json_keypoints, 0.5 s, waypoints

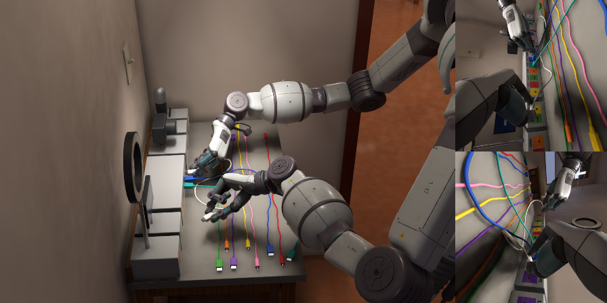R 755 -65 46, 69 32 -65, -31 94 13, 3, tips 17 42 153, 25 74 155, 9 56 78. L 639 172 82, 60 48 -64, -69 71 -11, 3, tips 18 -41 153, 24 -75 155, 9 -56 79. Base. Camera 327 1274 1084, 19 -80 -57, -98 -21 -4
{"right": {"points": [672.1, -102.8, 124.4, 758.2, -75.3, 44.5, 751.1, -53.8, 47.6], "thumb": [16.8, 41.5, 152.9], "index": [24.5, 73.9, 155.1], "middle": [9.1, 55.6, 78.3]}, "left": {"points": [567.3, 114.1, 158.6, 630.9, 180.0, 80.2, 647.1, 163.4, 82.8], "thumb": [18.0, -41.5, 152.9], "index": [23.7, -75.0, 154.9], "middle": [8.9, -55.6, 79.3]}, "base": [0.0, 0.0, 0.000]}

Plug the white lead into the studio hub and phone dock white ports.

{"right": {"points": [672.4, -99.1, 124.3, 757.7, -69.7, 44.6, 751.5, -50.9, 47.4], "thumb": [19.5, 51.8, 150.1], "index": [25.0, 64.2, 152.2], "middle": [9.1, 55.6, 78.2]}, "left": {"points": [567.2, 114.0, 158.7, 631.9, 178.7, 80.5, 645.8, 164.5, 82.7], "thumb": [19.6, -48.2, 151.1], "index": [24.8, -68.3, 153.1], "middle": [8.9, -55.6, 79.4]}, "base": [0.1, 0.0, 0.000]}
